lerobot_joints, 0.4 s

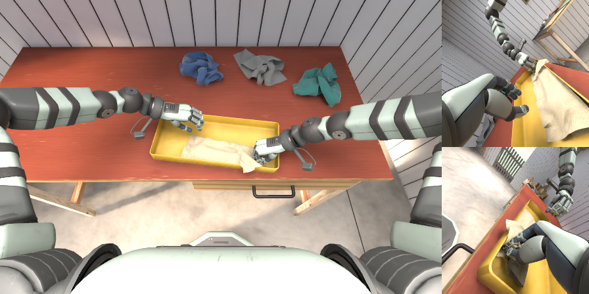R joints 106 40 28 108 -2 -20 -104, 398 -124 883, -11 14 -98, 12 99 12, 0, tips 12 30 104, 19 39 104, 6 39 106, -11 38 102. L joints 100 40 41 90 -13 -38 -104, 484 84 951, 0 -43 -90, 1 90 -43, 23, tips 13 -21 104, 17 -56 105, 4 -57 105, -10 -57 102. Torso joints 801. Base. Head 0 62. Camera 120 0 1515, 47 0 -88, 0 -100 0
{"right_j1.pos": 106.5, "right_j2.pos": 39.6, "right_j3.pos": 28.3, "right_j4.pos": 107.6, "right_j5.pos": -2.0, "right_j6.pos": -20.4, "right_j7.pos": -104.1, "right_grip.pos": 0, "right_thumb_x.pos": 12.3, "right_thumb_y.pos": 29.8, "right_thumb_z.pos": 103.8, "right_index_x.pos": 18.7, "right_index_y.pos": 38.8, "right_index_z.pos": 104.4, "right_middle_x.pos": 6.4, "right_middle_y.pos": 38.6, "right_middle_z.pos": 106.1, "right_ring_x.pos": -10.5, "right_ring_y.pos": 37.9, "right_ring_z.pos": 102.2, "left_j1.pos": 99.8, "left_j2.pos": 39.6, "left_j3.pos": 40.7, "left_j4.pos": 90.5, "left_j5.pos": -13.2, "left_j6.pos": -38.4, "left_j7.pos": -104.1, "left_grip.pos": 28, "left_thumb_x.pos": 13.0, "left_thumb_y.pos": -21.4, "left_thumb_z.pos": 104.1, "left_index_x.pos": 17.4, "left_index_y.pos": -56.4, "left_index_z.pos": 105.3, "left_middle_x.pos": 3.7, "left_middle_y.pos": -57.0, "left_middle_z.pos": 105.1, "left_ring_x.pos": -10.4, "left_ring_y.pos": -57.1, "left_ring_z.pos": 101.9, "t1.pos": 801.0, "forward.pos": 0.0, "left.pos": 0.0, "turn_left.pos": 0.0, "pan.pos": 0.1, "tilt.pos": 62.0}

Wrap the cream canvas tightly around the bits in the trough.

{"right_j1.pos": 106.8, "right_j2.pos": 40.3, "right_j3.pos": 27.6, "right_j4.pos": 109.4, "right_j5.pos": -2.3, "right_j6.pos": -18.5, "right_j7.pos": -105.3, "right_grip.pos": 0, "right_thumb_x.pos": 14.4, "right_thumb_y.pos": 47.4, "right_thumb_z.pos": 97.2, "right_index_x.pos": 15.8, "right_index_y.pos": 27.8, "right_index_z.pos": 99.4, "right_middle_x.pos": 4.6, "right_middle_y.pos": 31.8, "right_middle_z.pos": 102.2, "right_ring_x.pos": -10.6, "right_ring_y.pos": 38.7, "right_ring_z.pos": 102.3, "left_j1.pos": 99.8, "left_j2.pos": 39.6, "left_j3.pos": 40.7, "left_j4.pos": 90.5, "left_j5.pos": -13.2, "left_j6.pos": -38.4, "left_j7.pos": -104.1, "left_grip.pos": 28, "left_thumb_x.pos": 13.0, "left_thumb_y.pos": -21.3, "left_thumb_z.pos": 104.3, "left_index_x.pos": 17.4, "left_index_y.pos": -56.4, "left_index_z.pos": 105.4, "left_middle_x.pos": 3.7, "left_middle_y.pos": -56.9, "left_middle_z.pos": 105.1, "left_ring_x.pos": -10.4, "left_ring_y.pos": -57.3, "left_ring_z.pos": 101.7, "t1.pos": 801.0, "forward.pos": -0.1, "left.pos": 0.0, "turn_left.pos": 0.0, "pan.pos": 0.2, "tilt.pos": 61.9}
